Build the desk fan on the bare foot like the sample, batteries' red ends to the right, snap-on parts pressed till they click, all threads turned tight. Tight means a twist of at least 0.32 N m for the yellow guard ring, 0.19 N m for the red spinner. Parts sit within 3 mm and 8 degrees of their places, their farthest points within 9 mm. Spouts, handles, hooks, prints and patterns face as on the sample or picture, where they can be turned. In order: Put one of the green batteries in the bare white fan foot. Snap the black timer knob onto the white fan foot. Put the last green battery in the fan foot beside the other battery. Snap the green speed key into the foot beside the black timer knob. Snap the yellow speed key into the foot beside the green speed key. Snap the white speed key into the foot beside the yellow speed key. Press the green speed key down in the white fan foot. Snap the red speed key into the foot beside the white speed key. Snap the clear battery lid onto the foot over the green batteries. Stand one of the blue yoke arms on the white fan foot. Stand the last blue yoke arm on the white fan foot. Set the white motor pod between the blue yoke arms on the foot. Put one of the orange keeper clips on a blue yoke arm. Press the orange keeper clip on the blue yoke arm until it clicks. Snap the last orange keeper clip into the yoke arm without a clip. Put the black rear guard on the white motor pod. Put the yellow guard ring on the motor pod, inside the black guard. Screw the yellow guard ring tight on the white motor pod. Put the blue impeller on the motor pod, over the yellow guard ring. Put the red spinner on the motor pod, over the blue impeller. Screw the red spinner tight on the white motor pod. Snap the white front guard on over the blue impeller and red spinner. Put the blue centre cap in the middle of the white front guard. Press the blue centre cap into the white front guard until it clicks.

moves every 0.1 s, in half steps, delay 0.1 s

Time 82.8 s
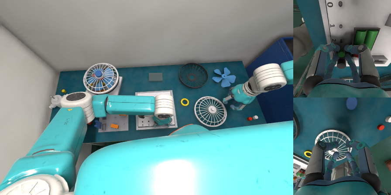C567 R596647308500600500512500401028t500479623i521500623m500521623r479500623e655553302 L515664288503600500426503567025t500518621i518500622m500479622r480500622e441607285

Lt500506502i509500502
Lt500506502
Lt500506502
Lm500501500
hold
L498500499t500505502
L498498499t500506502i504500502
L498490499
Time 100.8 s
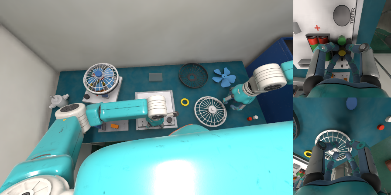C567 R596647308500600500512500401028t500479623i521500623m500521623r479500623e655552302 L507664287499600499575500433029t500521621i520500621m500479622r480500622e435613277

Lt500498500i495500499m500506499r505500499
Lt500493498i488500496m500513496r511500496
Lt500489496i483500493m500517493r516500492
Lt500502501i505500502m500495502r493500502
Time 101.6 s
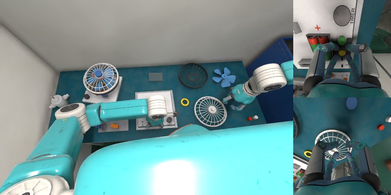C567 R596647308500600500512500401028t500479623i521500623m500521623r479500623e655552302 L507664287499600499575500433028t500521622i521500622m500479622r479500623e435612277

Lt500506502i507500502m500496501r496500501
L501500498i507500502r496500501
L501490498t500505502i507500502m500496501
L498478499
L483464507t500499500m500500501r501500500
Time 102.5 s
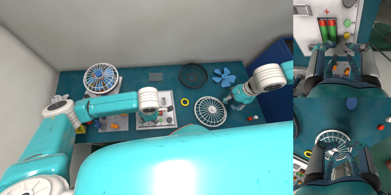C567 R596647308500600500512500401028t500479623i521500623m500521623r479500623e655552302 L500655290499600499575500434036t500525624i527500624m500475624r476500624e429608278

L409430534501500498500
L415436531
L429446525
L451460518
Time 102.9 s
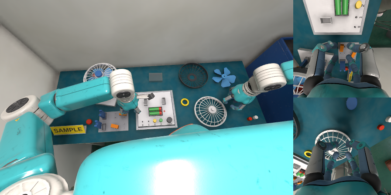C567 R596647308500600500512500401028t500479623i521500623m500521623r479500623e655552302 L479639298500600500575500433035t500524623i524500624m500476623r476500624e412595276

L470474511
L487488504
hold
hold
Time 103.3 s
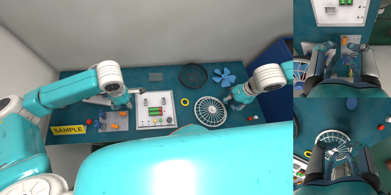C567 R596647308500600500512500401028t500479623i521500623m500521623r479500623e655552302 L473635300500600500575500433035t500524623i524500624m500476623r476500624e406590273

hold
B500500501
B496500509
B489500526
L498496495 B483500544
R498496495 B481501553
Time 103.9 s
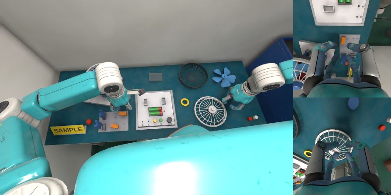C567 R594648308500600499515499401028t500479623i521500623m500521623r479500623e653552303 L472635297500600499577499436035t500524623i524500624m500476623r476500624e406590268

L499496497 B482502553
L499500502500498500500 B486503545
B492504530
L502498501500500500500
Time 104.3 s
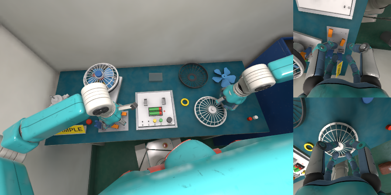C567 R586647308500600500526500404028t500479623i521500623m500521623r479500623e645553311 L466635281500600500584500446035t500524623i524500624m500476623r476500624e404590245

R502498501
R503498499
hold
L502496496
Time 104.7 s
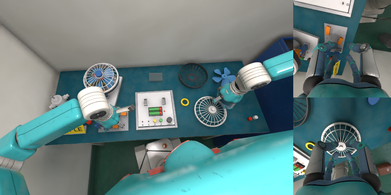C567 R584648309500600500529500404028t500479623i521500623m500521623r479500623e644552313 L465635280500600500585500448035t500524623i524500624m500476623r476500624e404590242

R500498500
hold
hold
hold
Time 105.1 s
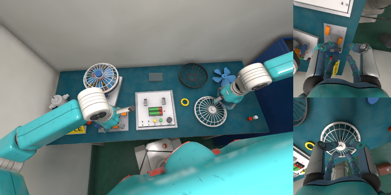C567 R585648308500600500529500404028t500479623i521500623m500521623r479500623e644552312 L465635279500600500585500448035t500524623i524500624m500476623r476500624e404590241

R506490496 B500500500
R513484496500504500500
R534490490500520500500
R555500485500538500500
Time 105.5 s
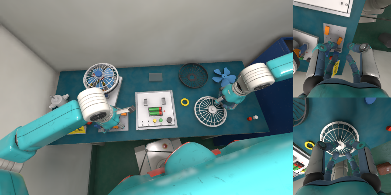C567 R586646308500600500528500404028t500479623i521500623m500521623r479500623e645551311 L465635279500600500585500448035t500524623i524500624m500476623r476500624e404590241

R565508483500560500500
R563512483500578500500
R556512483500588500500
R550512485501588498500
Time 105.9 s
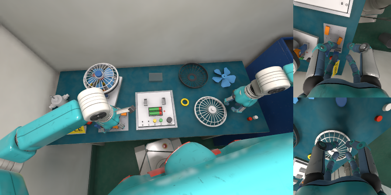C567 R598648305500600500486500401028t500479623i521500623m500521623r479500623e656550302 L465635279500600500585500448035t500524623i524500624m500476623r476500624e404590241

R548512489501590498500
R547510488500590500500
R547510488500590500500
R547510488500590500500
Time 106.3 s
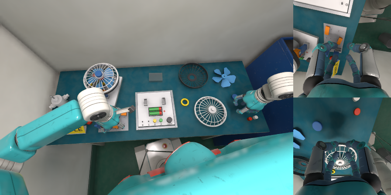C567 R609651302500600500428500430028t500479623i521500623m500521623r479500623e663550293 L465635279500600500585500448035t500524623i524500624m500476623r476500624e404590241

R547510488500590500500
R549512487500590500500
R555514485500590500500
R560516483500586500500
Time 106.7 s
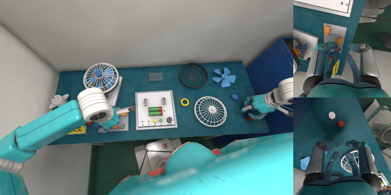C567 R619653299500600500400500490028t500479623i521500623m500521623r479500623e667548285 L465635279500600500585500448035t500524623i524500624m500476623r476500624e404590241

R565520482500570500500
R565524483500548500500
R547524488500526500500
R524518492
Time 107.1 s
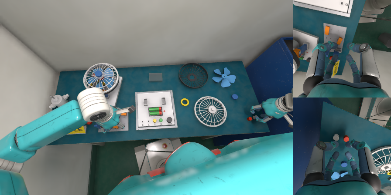C567 R633658296500600501409499540028t500479623i521500623m500521623r479500623e670545279 L465635279500600500585500448035t500524623i524500624m500476623r476500624e404590241

R509510496
hold
hold
hold
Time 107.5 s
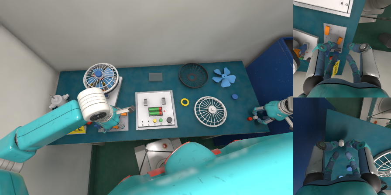C567 R636661295500600501410499544028t500479623i521500623m500521623r479500623e670546278 L465635279500600500585500448035t500524623i524500624m500476623r476500624e404590241

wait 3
R500504500
R502512501
R503522499498502499500e495514520
R504528497
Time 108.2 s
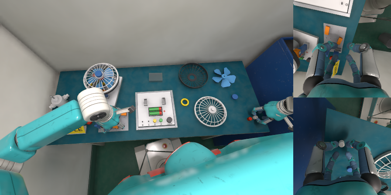C567 R636663295500600501410499544028t500479623i521500623m500521623r479500623e670547279 L465635279500600500585500448035t500524623i524500624m500476623r476500624e404590241

R502522501
R501516498t500504500i496500500m500497500r504500500
Rt500511500i488500500m500489500r511500500
Rt500511500m500489500r511500500
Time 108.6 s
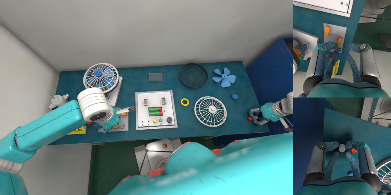C567 R636668295500600500410500544025t500481623i519500623m500519623r481500623e669551283 L465635279500600500585500448035t500524623i524500624m500476623r476500624e404589241

Rt500504498i493500497m500493497r507500497
Rt500513492i479500487m500479487r521500487
Rt500523483i467500473m500467474r533500473
Rt500527479i463500465m500464467r537500466
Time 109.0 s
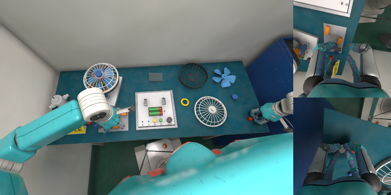C567 R636668295500600500410500544012t500488622i512500623m500513622r487500622e669551283 L465635279500600500585500448035t500524623i524500624m500476623r476500624e404589241

Rt500527478i462500463m500463465r538500464
Rt500527478r538500464
Rm500463465
hold
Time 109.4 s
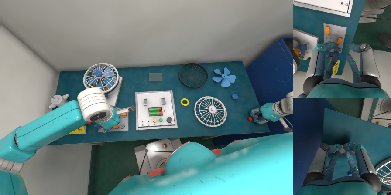C567 R636668295500600500410500544010t500489621i512500622m500512622r488500622e669551283 L465635279500600500585500448035t500524623i524500624m500476623r476500624e404589241

R500496500
R500486500
R500470500
R496452500500498500500
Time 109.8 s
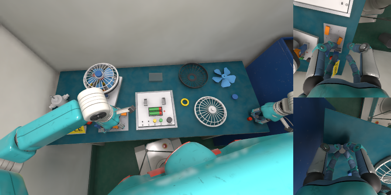C567 R637667295500600500410500544010t500489621i512500622m500512622r488500622e669550282 L465635279500600500585500448035t500524623i524500624m500476623r476500624e404589241

R487440500
R455446500500494500500
R421460500500488500500
R395476503500482500500
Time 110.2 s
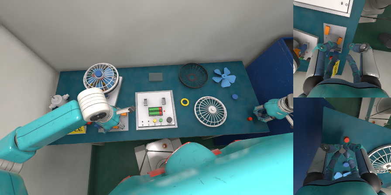C567 R630655295500600500409500541010t500489621i512500622m500512622r488500622e670543279 L465635279500600500585500448035t500524623i524500624m500476623r476500624e404589241

R381486505500476500500
R377492505500468500500
R377494503500462500500e436568591
R377494503500460500500e421560594
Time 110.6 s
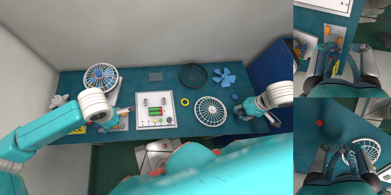C567 R604653296500600500402500522010t500489621i512500622m500512622r488500622e664554292 L465635279500600500585500448035t500524623i524500624m500476623r476500624e404589241

R377492503500456500500e405556591
R378494501500454500500e395548583
R379494499499452502500e382540573
R381494496501452503500
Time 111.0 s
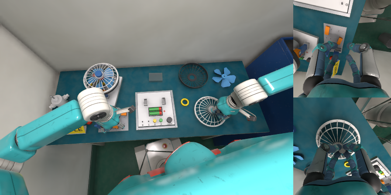C567 R578652297500600500401500489010t500489621i511500622m500512622r488500622e644566312 L465635279500600500585500448035t500524623i524500624m500476623r476500624e404590241

R383494492502452501500
R380494488500454500500
R379494486500456500500
R378494483500458500500
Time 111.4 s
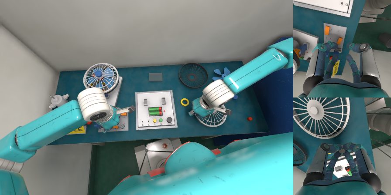C567 R552651296500600500410500456010t500489621i511500622m500512622r488500622e617572323 L465635279500600500585500448035t500524623i524500624m500476623r476500624e404590241

R379494481499460502500
R378494480499464502500t500526479m500462464r538500463
R376494479502470501500
R378498480502476501500
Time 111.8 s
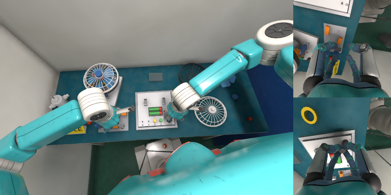C567 R529651293500600500425500434010t500489621i511500622m500512622r488500622e590575324 L465635279500600500585500448035t500524623i524500624m500476623r476500624e404590241

R382504480499484502500
R403518484499492502500e413514463
R429532489
R462534494
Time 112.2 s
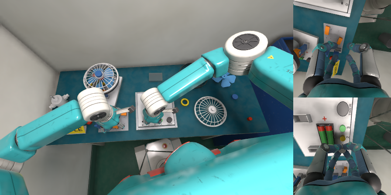C567 R502654289500600500434500425010t500489621i511500622m500512622r488500622e567577317 L465635279500600500585500448035t500524623i524500624m500476623r476500624e404590241

R490530497502500501500
R501516498
hold
R500498500
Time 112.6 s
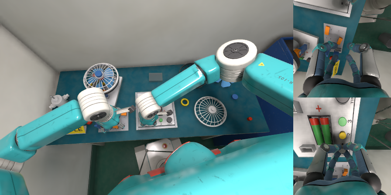C567 R499659288500600500434500425010t500489621i511500622m500512622r488500622e562581313 L465635279500600500585500448035t500524623i524500624m500476623r476500624e404590241

hold
hold
hold
hold
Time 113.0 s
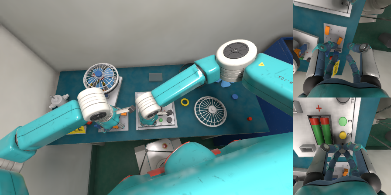C567 R499659288500600500434500425010t500489621i511500622m500512622r488500622e562581313 L465635279500600500585500448035t500524623i524500624m500476623r476500624e404590241

hold
R501498498504500497500
R502498496506500496500
hold
